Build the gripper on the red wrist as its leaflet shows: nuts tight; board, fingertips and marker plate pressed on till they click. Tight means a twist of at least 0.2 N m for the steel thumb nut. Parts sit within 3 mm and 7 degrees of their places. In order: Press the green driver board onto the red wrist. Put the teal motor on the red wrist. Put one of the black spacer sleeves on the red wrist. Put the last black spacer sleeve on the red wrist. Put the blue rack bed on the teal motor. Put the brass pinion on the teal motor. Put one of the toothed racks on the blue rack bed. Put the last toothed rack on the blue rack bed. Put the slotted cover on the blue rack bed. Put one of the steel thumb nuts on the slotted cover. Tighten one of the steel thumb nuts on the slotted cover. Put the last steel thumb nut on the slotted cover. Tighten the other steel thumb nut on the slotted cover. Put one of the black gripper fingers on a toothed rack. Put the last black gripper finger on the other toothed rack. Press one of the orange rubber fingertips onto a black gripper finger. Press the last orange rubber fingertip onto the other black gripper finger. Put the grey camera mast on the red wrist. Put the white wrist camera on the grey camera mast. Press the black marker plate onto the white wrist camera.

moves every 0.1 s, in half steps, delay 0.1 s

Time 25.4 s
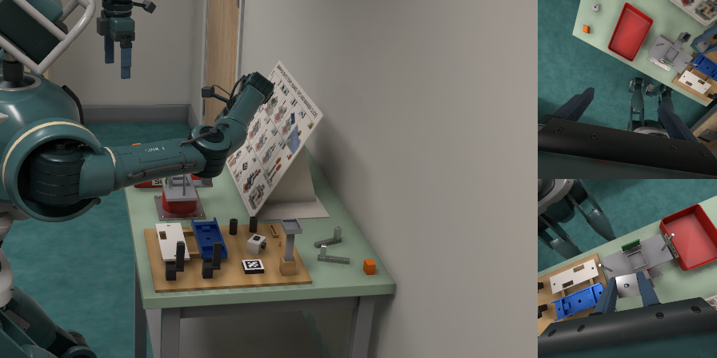C525 R474703708446584493488500599034e482665640 L427658734500600500546500411110e359626759

R457536515
R486538505
R500524500
hold
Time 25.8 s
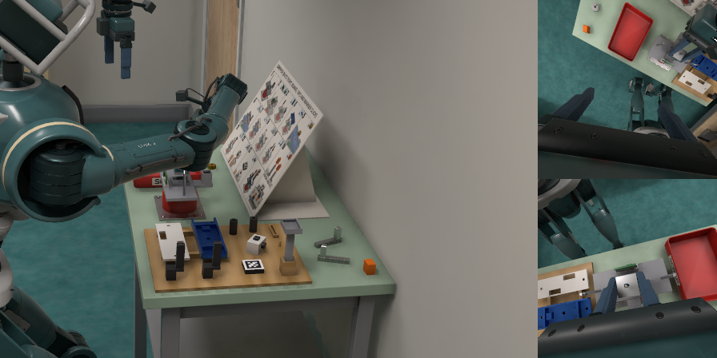C525 R463709712447584488478500598034e477667645 L427658734500600500546500411110e359626759

hold
hold
R502500501
hold
hold
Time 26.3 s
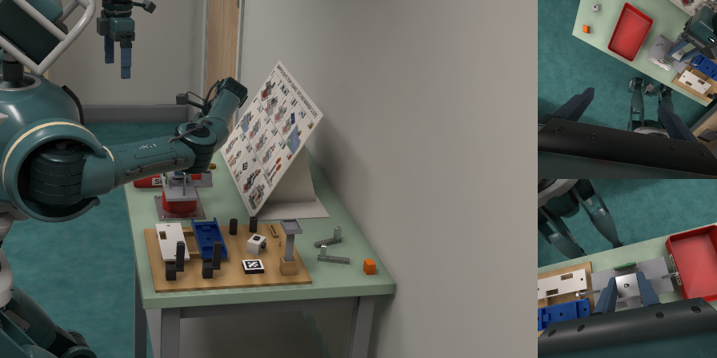C525 R463710712447584488478500598034e477668645 L427658734500600500546500411110e359626759

hold
R498502499
R498506499500498500500
R498508499
R498508499500498500500
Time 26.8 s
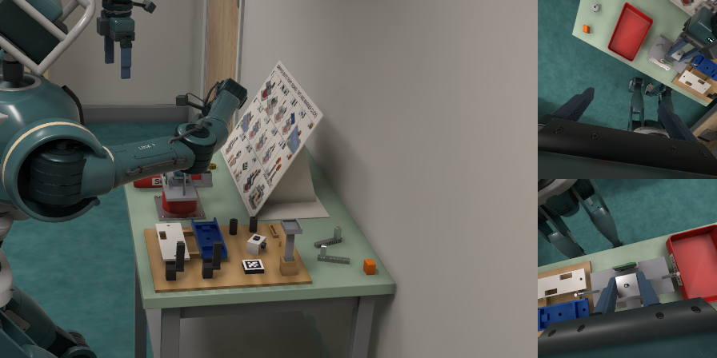C525 R463711712447584488478500597034e477668645 L427658734500600500546500411110e359626759

R499508498
R501510498
R500510500
R500508500
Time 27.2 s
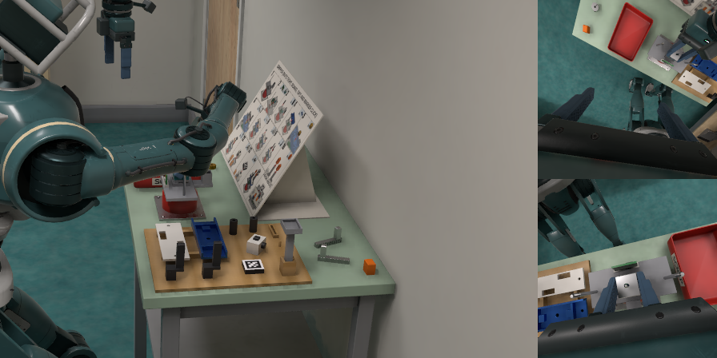C525 R463714712447584488477500597034e477669645 L427658734500600500546500411110e359626759

R500510500
R500510500
R500506500
hold
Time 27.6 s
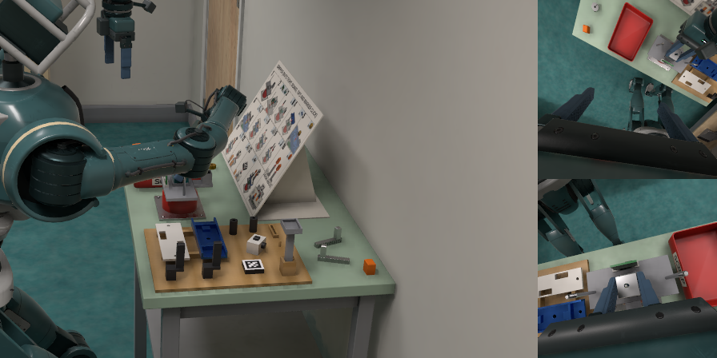C525 R463715712447584488477500597034e477670645 L427658734500600500546500411110e359626759

hold
R500502500
R500502500500500500500
hold
hold
R500500500
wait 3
R500500500500500500514
R500500500500500500508
hold
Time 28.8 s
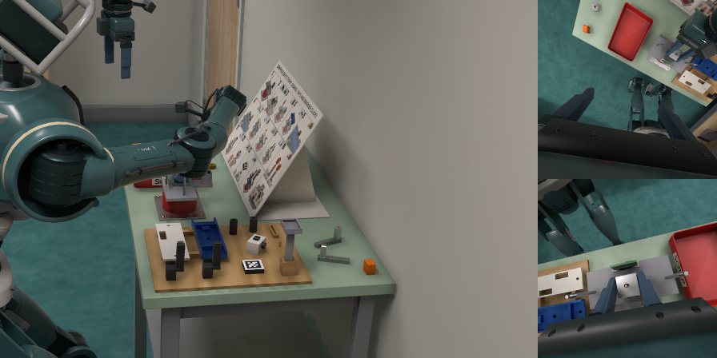C525 R463715712447584487477500597040e477670645 L427658734500600500546500411110e359626759

hold
R502492501
R508472502
R524454496502500494500
R555446479505498483500
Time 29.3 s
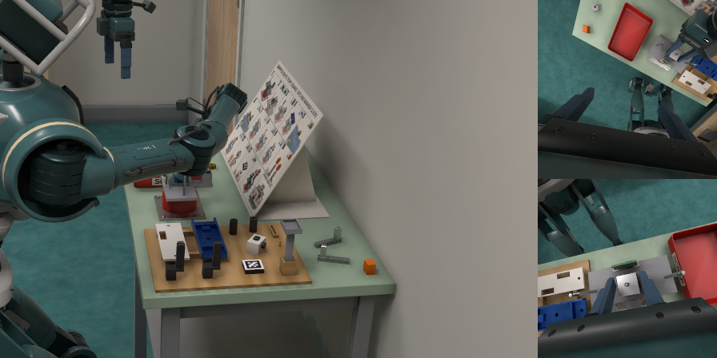C525 R464712712447584487477500597042e477669645 L427658734500600500546500411110e359626759

R585456459508498471500
R605486441508498463500
R615514433509496457500
R614532431512496454500
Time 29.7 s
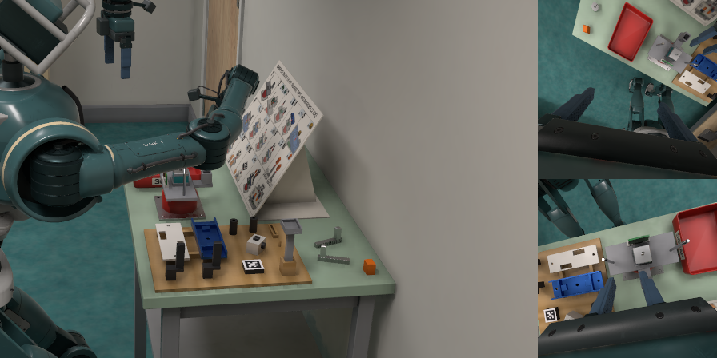C525 R481704704465593491476500597042e486662635 L427658734500600500546500411110e359626759

R609542434511498457500
R597552439509498465500
R577558452506498477500
R543554472
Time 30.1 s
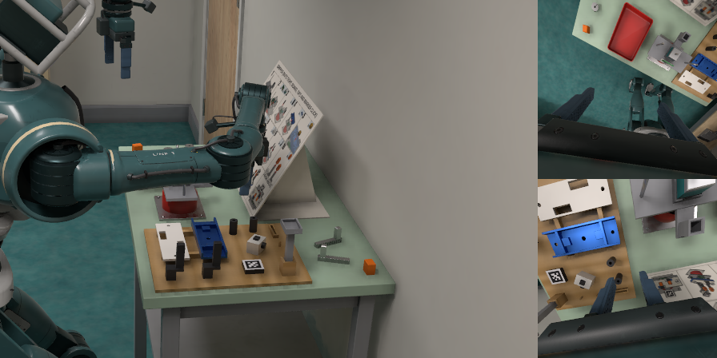C525 R504713690495600499473500596042e497663615 L427658734500600500546500411110e359626759

R518540488
R503520497
R500504500501500498500
hold
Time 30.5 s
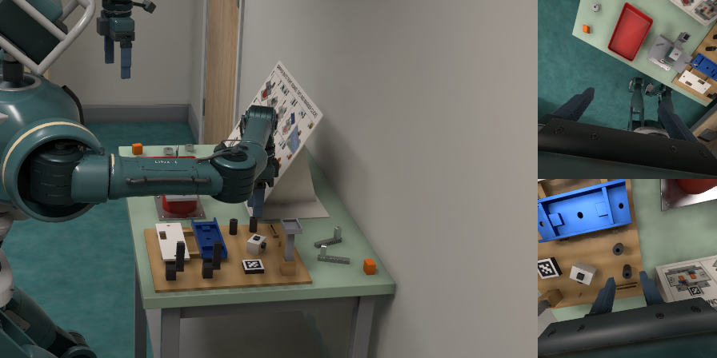C525 R510722686499600500473500596042e498667611 L427658734500600500546500411110e359626759

hold
R500500500
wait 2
R500520500498500501492
R500538500
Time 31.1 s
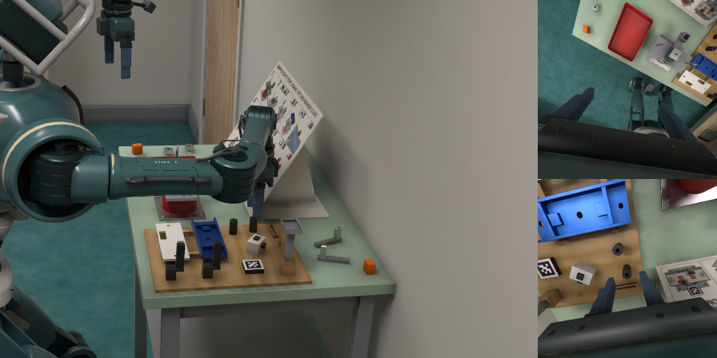C525 R510722686500600500473500596042e498667611 L427658734500600500546500411110e359626759

R500542500
R498532499
R500518500
hold
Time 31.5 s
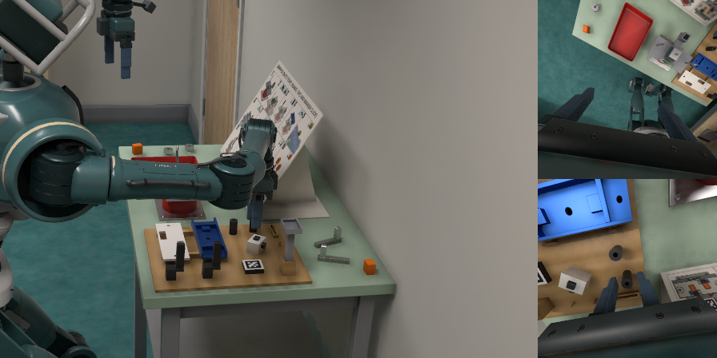C525 R510730686500600499473501596034e498670612 L427658734500600500546500411110e359626759

hold
hold
R500500500500502500466
hold
hold
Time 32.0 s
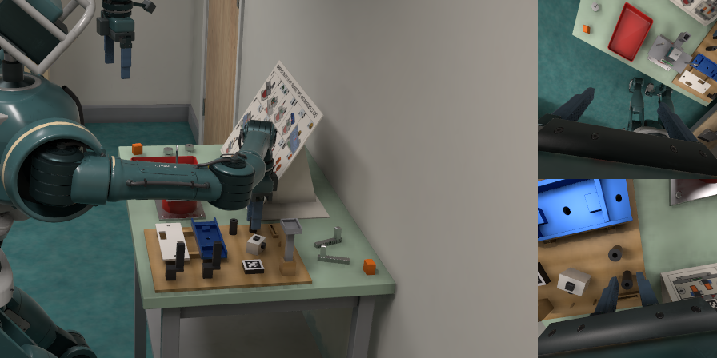C525 R510730686500600499473501596027e498671612 L427658734500600500546500411110e359626759

hold
hold
hold
R500490500
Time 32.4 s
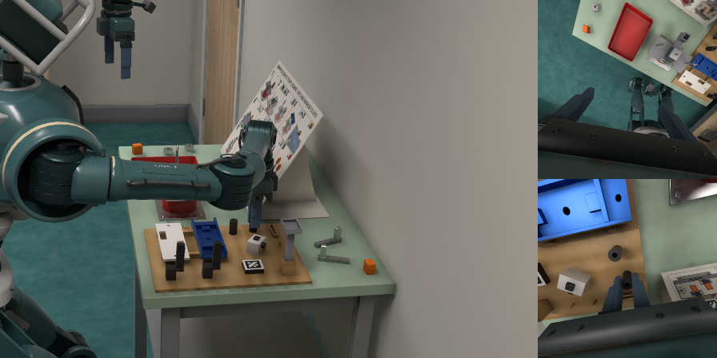C525 R510730686500600499474501596016e498671612 L427658734500600500546500411110e359626759

R500476500
R491454502
R474434505
R453420512500502500500
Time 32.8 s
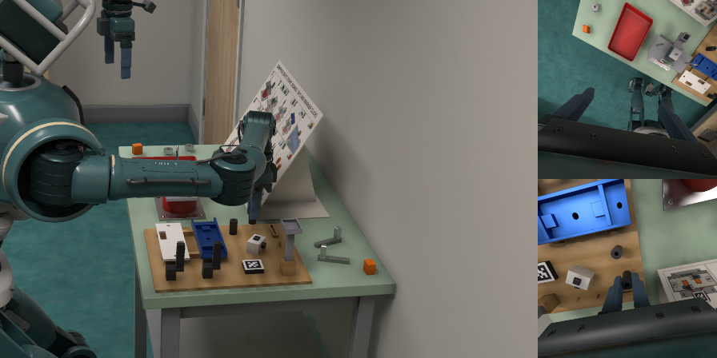C525 R509723686500600499474500596016e498668611 L427658734500600500546500411110e359626759

R433412517
R420410520500504500500
R416412521
R411418522499504502500
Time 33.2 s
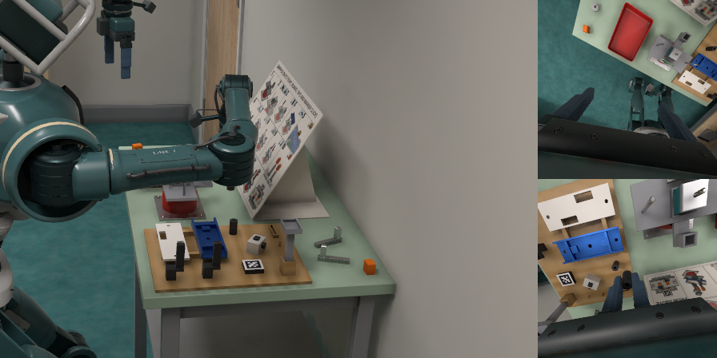C525 R494704690500600500476500597016e497659614 L427658734500600500546500411110e359626759

R407422523501504502500e481448532
R411444522502504501500e479448532
R420478520e479466534
R444512514e488496524
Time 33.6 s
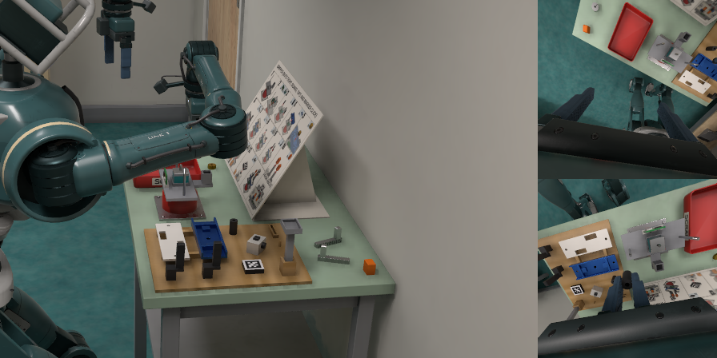C525 R474690695500600500479500598016e493648621 L427658734500600500546500411110e359626759

R478530506
R498530501
hold
R500504500
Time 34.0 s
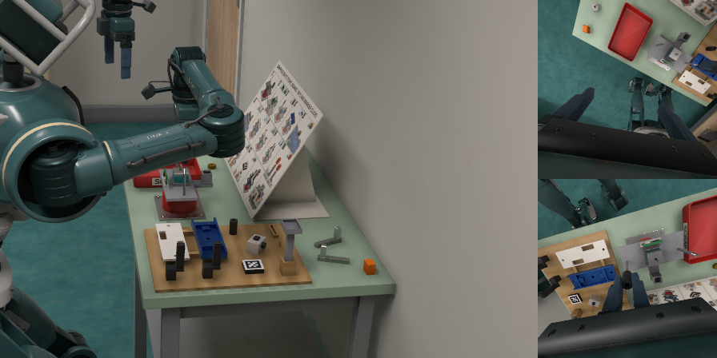C525 R469695696500600500479499598016e492649624 L427658734500600500546500411110e359626759

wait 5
R500502500
R500506500498500499500
R500510500
R500512500
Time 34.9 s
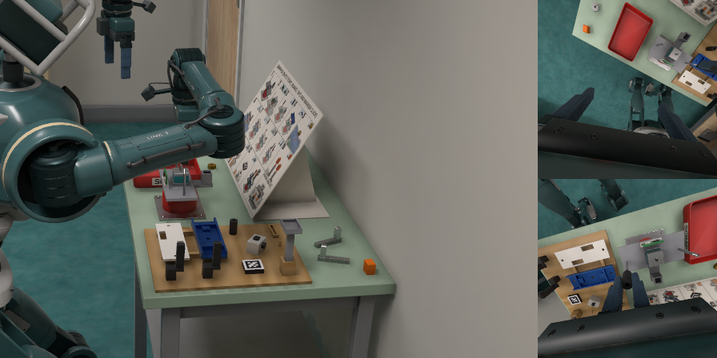C525 R469696696500600500479500598016e492650624 L427658734500600500546500411110e359626759

R500512500
R500512500
R500512500
R500510500
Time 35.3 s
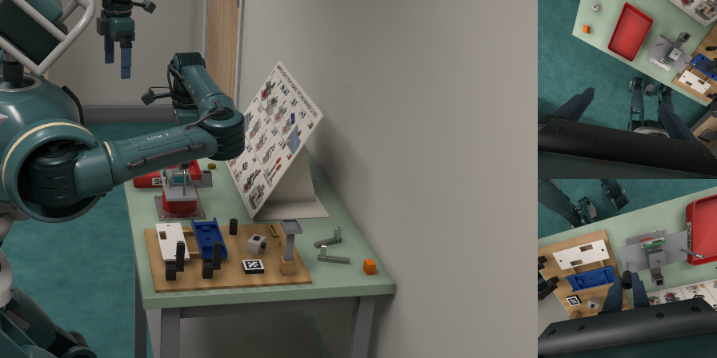C525 R469698696500600500479500598016e492651624 L427658734500600500546500411110e359626759

R500510500
R500510500
R502512501
R502512501
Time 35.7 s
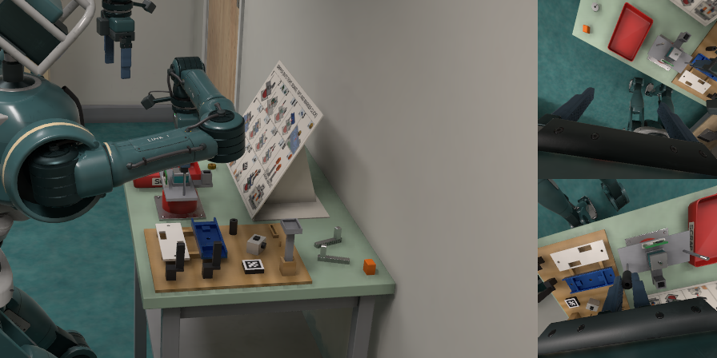C525 R469701696500600500479500598016e493652624 L427658734500600500546500411110e359626759

R501510498
R501510498
R500512500
R500512500
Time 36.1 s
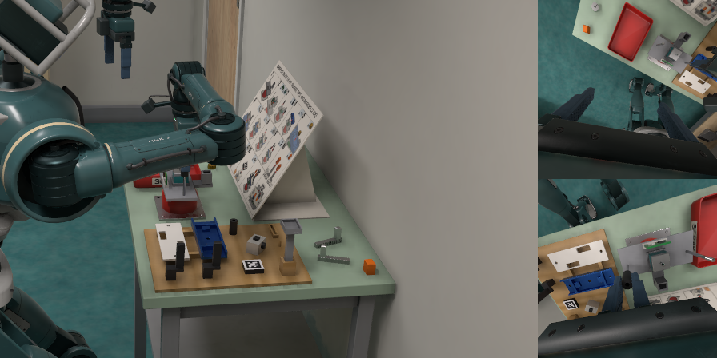C525 R470703696500600500479500598016e493654624 L427658734500600500546500411110e359626759

R500510500
R500510500
R500512500
R500512500
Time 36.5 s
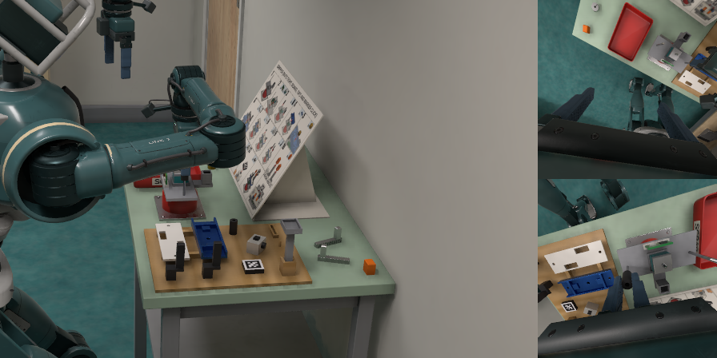C525 R470705696500600500479500598016e493655624 L427658734500600500546500411110e359626759

R500510500
R500510500
R500512500
R500512500
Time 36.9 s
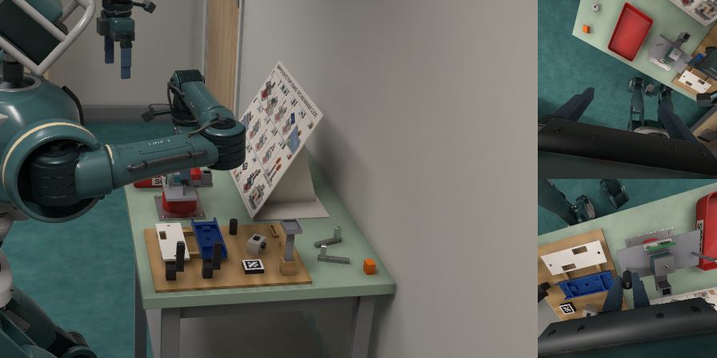C525 R470708696500600500479500598016e493656624 L427658734500600500546500411110e359626759

R500510500
R500510500
R500510500
R500512500
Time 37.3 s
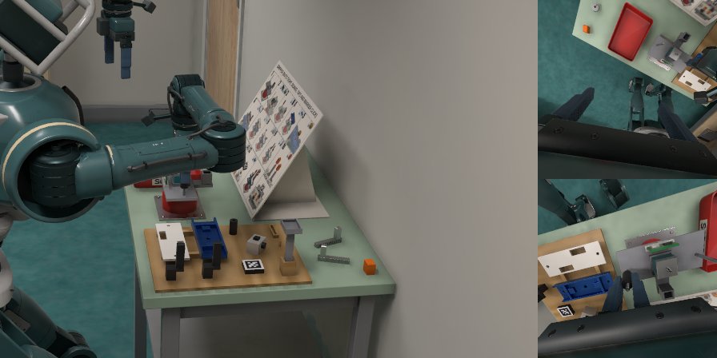C525 R469710696500600500479500598016e493657624 L427658734500600500546500411110e359626759

R500512500
R500512500
R500510500
R500510500
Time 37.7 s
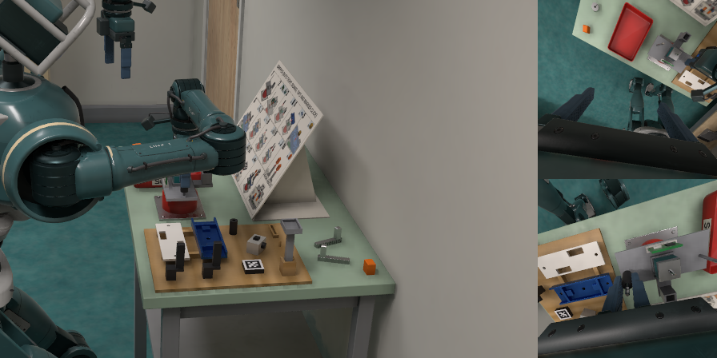C525 R470713696500600500479500598016e493659624 L427658734500600500546500411110e359626759

R500510500
R500512500
R500508500
hold
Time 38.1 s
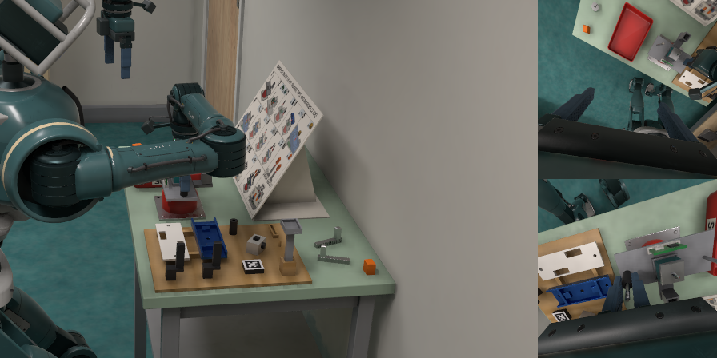C525 R469715696500600500479500598016e493660624 L427658734500600500546500411110e359626759

hold
hold
R500500500
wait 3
R500500500500500500515 L500500500500500500460
R500500500500500500510 L500500500500500500460
L500500500500500500460
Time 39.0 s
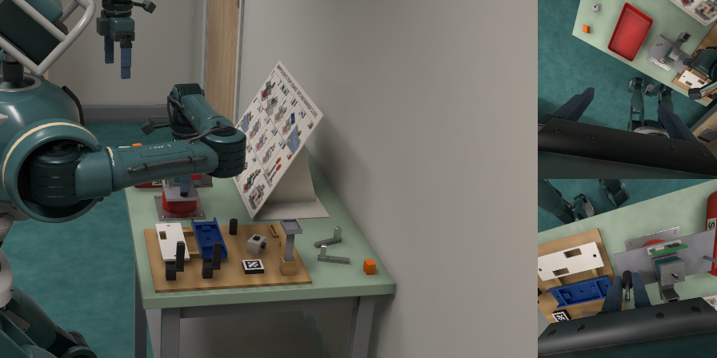C525 R469715696500600500479500598022e493660624 L427658734500600500546500411107e359626759

L500500500500500500460
L500500500500500500460
L500500500500500500460
L500500500500500500463
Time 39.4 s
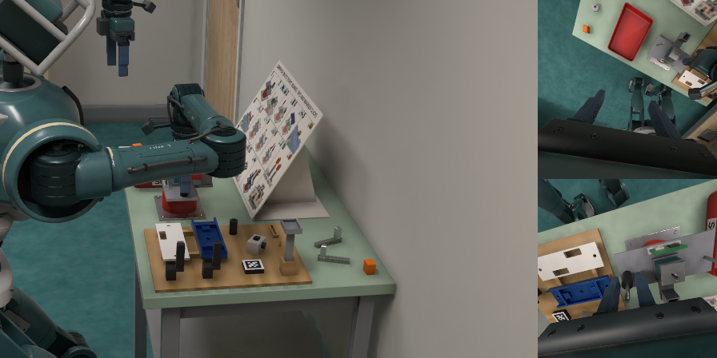C525 R469715696500600500479500598026e493660624 L427658734500600500546500411071e359626759

hold
hold
hold
hold
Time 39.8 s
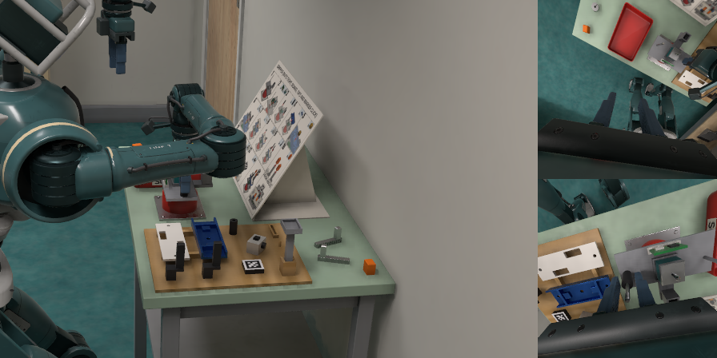C525 R469715696500600500479500598026e493660624 L427658734500600500546500411035e359626759

hold
R500492500
R500472500
R500448500501500498500
R500422500503498497500
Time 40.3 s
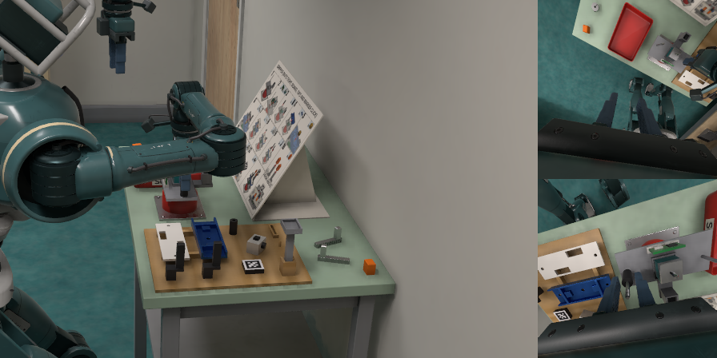C525 R470713696500600500479500598026e493659624 L427658734500600500546500411034e359626759

R501410496505496497500 L505504495
R509408482504496499500 L521510485
R518422461501496502500 L539522471
R527442439501498504500 L559536458500498500500
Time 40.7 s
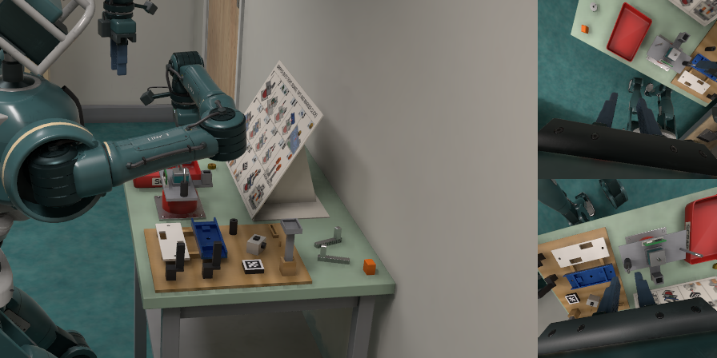C525 R470694694502600503477498597026e493649621 L429660733500600500546500411034e361625758

R533460422503498505500 L572548447e573466484
R536474412503498505500 L579556442e584468479
R534482410501500504500 L582560439498498499500e593476475
R536486412501500504500e512498406 L582562441e599484470
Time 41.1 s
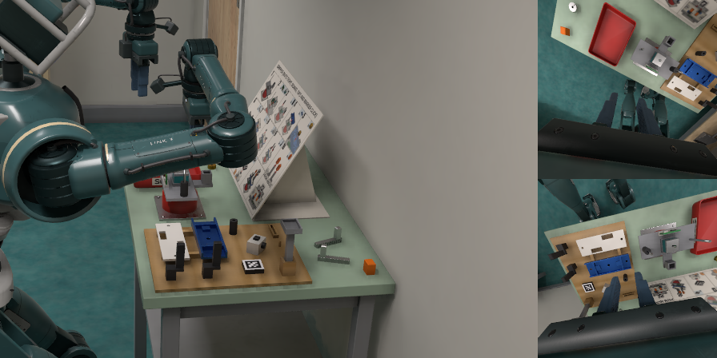C525 R477684678498600505475495597026e499647605 L444670722499600501547501412034e376618755

R536488410e503486402 L582564441501498498500
R537490408e497490402 L582564441501496498500
R537492408498502499500e493502409 L582564441
R536494410498504499500e489510410 L581564443499498498500
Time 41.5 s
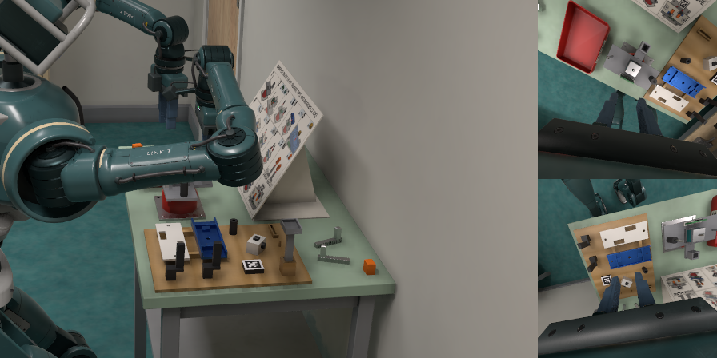C525 R485681659497600506475493597026e500646583 L462684709499600501549501413034e399616747

R536496410e483512409 L582566441499498498500
R537498408498502499500 L582566441
R535500408497502497500 L581566445500496500500
R532506409497504497500 L579568444
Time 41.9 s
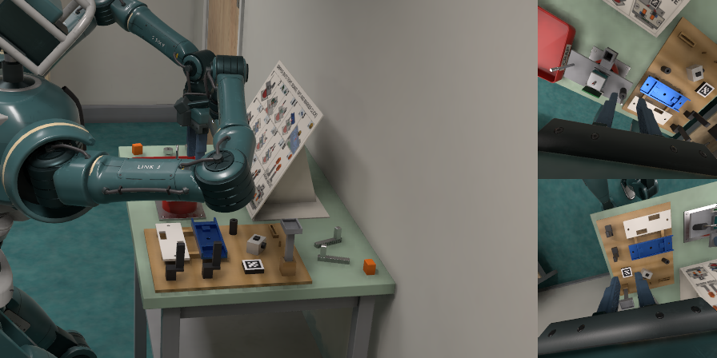C525 R493680638497600505477494597026e496648563 L480698696499600500550501413034e420622736

R532512409 L576570446
R530522411496502499500 L571568451
R525532422494502498500 L558562462
R517538444492500498500 L535550478
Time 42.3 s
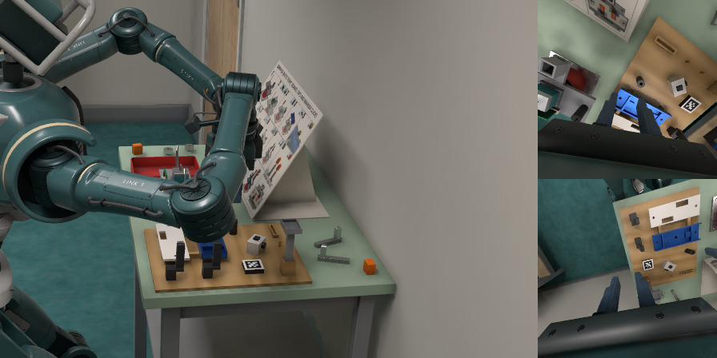C525 R501683618499600504479496598026e488653546 L496713683499600500551501414034e436634723

R509534467492498498500 L514536493
R503518488 L504516501e503502495
R501504498
hold
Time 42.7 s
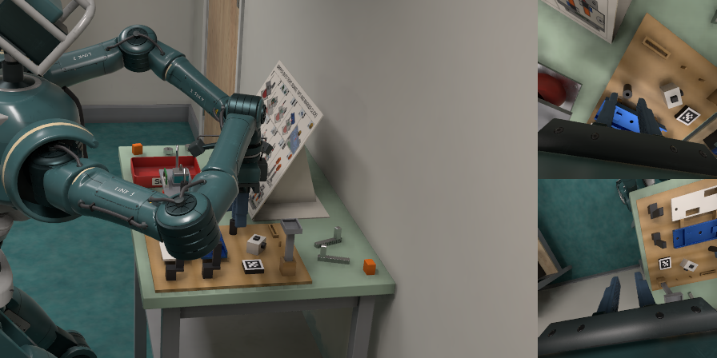C525 R503690610500600499479501598026e484656540 L500721680499600500551500414034e441640718

hold
hold
hold
hold
L503520503501498498500
